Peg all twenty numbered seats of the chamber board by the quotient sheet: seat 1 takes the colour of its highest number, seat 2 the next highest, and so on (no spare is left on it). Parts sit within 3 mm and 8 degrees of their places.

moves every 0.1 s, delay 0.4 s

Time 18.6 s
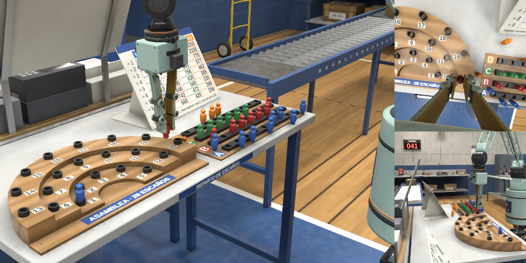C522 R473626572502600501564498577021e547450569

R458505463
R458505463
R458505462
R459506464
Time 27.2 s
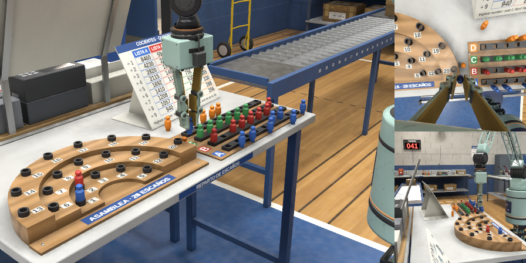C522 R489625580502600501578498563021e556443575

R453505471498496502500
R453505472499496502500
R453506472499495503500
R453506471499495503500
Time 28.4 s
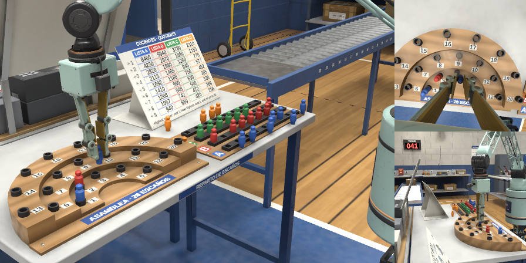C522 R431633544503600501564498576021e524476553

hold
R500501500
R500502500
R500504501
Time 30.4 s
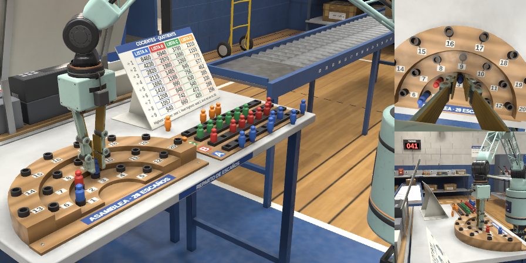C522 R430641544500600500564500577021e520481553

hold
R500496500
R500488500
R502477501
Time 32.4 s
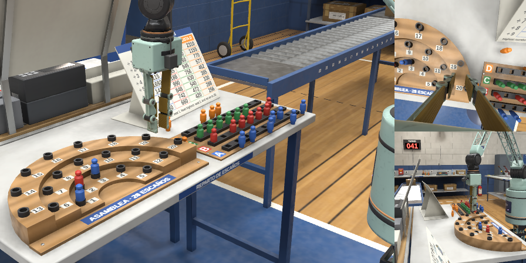C522 R471628585498600499564502577034e545452576

R535505534
R528507527
R517509518
R509508509
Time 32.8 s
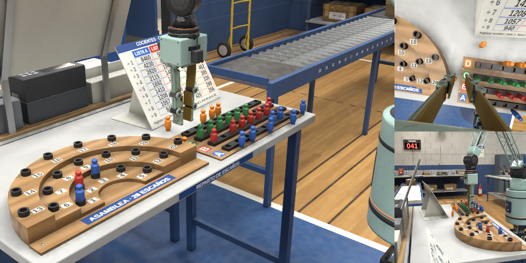C522 R489629602498600499564502577034e553447587

hold
hold
hold
hold
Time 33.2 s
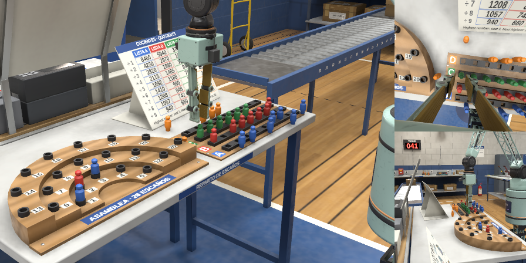C522 R499632612499600499564502577034e557445595

R500512500
R500523500
R499527500
R500522500
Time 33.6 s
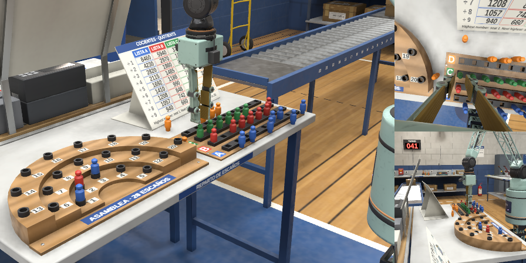C522 R500633612500600500564500577034e556446595

R500512500
R500504500
hold
hold
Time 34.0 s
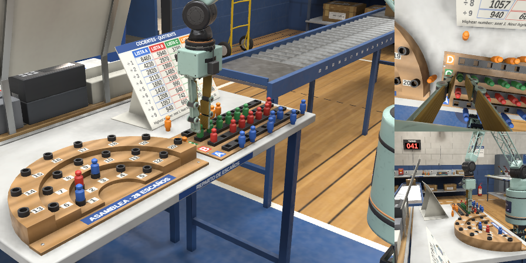C522 R500642612500600500564500577034e551451597

R501500500500500500481
hold
hold
hold
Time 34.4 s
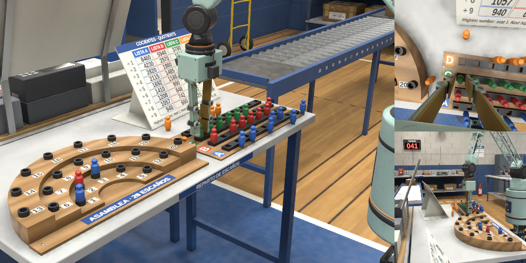C522 R499644612500600500564500577034e548453598

hold
hold
R500499500
R499493500500500500490
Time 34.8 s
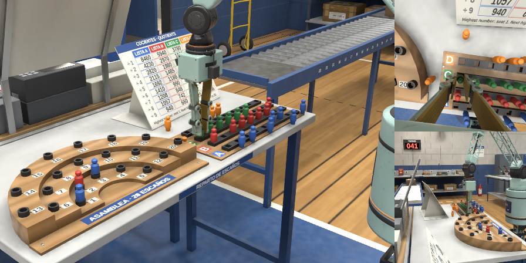C522 R500644612500600500564500577021e549453598

R499485499
R498474497
R494467494
R484471483
R473482472
R466491464
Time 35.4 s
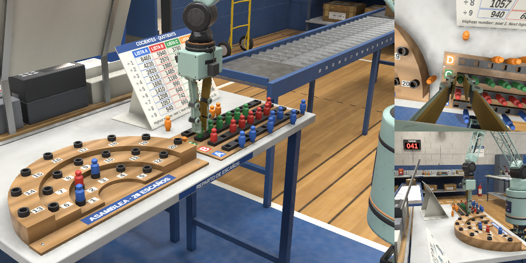C522 R499641612500600500564500577021e551451597

R464495461
R463499461
R463501461
R463502461
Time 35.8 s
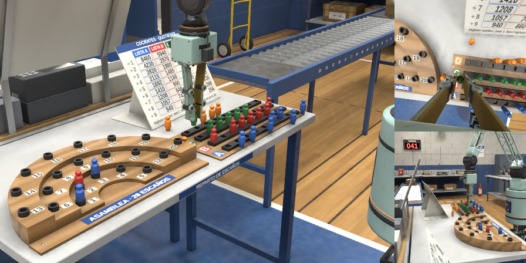C522 R493629605500600500564500577021e556445590

R462503460
R462503460
R463504460
R463504461
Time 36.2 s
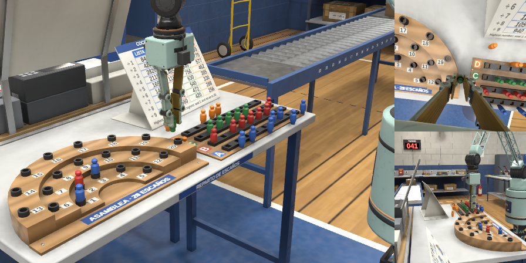C522 R477627588502600501564498577021e548450578

R464505462
R468509466
R473514472
R483517483
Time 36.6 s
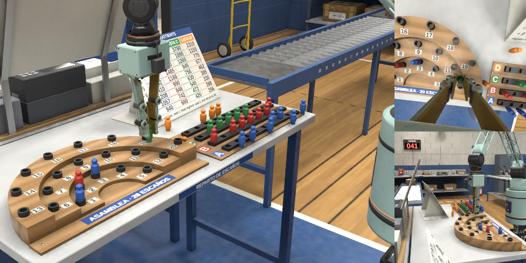C522 R461628570502600501564498577021e540457568

R492515492
R498510498
hold
hold
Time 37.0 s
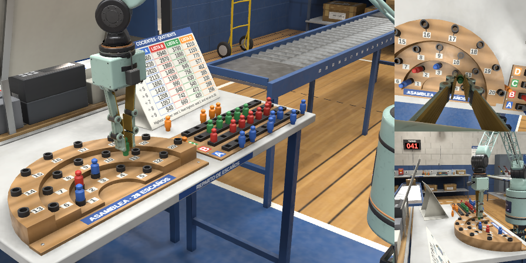C522 R447632555502600501564498577021e531466559

hold
hold
R500502500
R500503500
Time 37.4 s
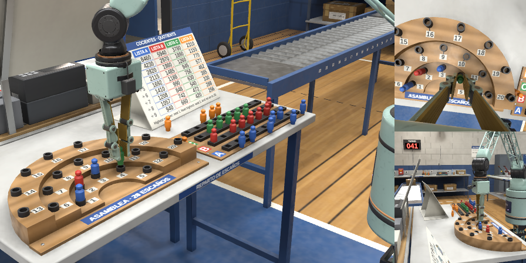C522 R445636553500600500564500577021e529469558

R500504500
R501504500
R500504500
R500504500
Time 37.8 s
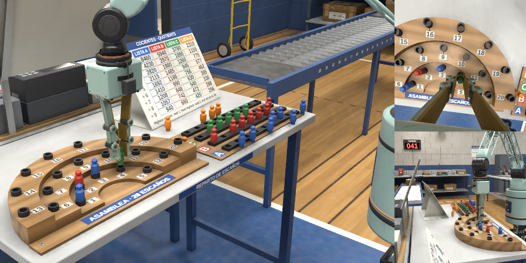C522 R445637553500600500564500577021e529469558

R500504500
R501505500
R500505500
R500504500
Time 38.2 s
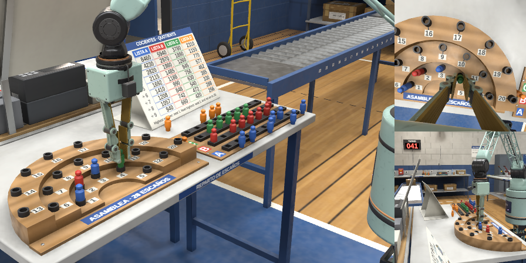C522 R445639553500600500564500577021e528470558

R500503500
hold
hold
R500500500500500500513
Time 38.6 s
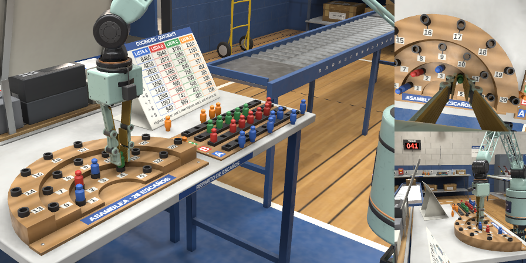C522 R445640553500600500564500577021e527471558

hold
hold
hold
R500499500
R500493500
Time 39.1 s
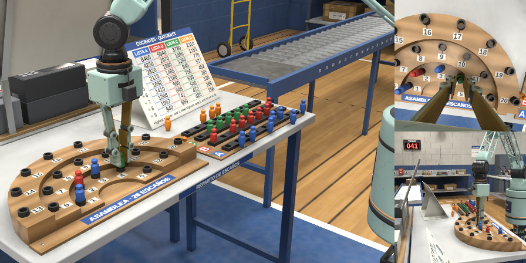C522 R445641553500600500564500577021e527471558

R501485500
R502473502
R505466505
R517473513
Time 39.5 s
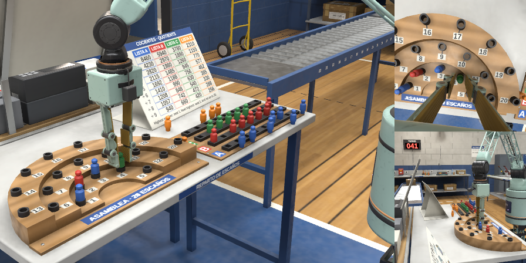C522 R445641553500600500564500577034e527471558

R528486521
R536497528
R541501532
R543502533
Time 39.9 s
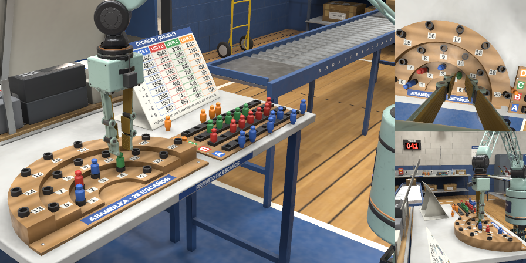C522 R447630554499600500564501577034e533464559

R543502533
R543502533501500498500
R543503533
R543502533
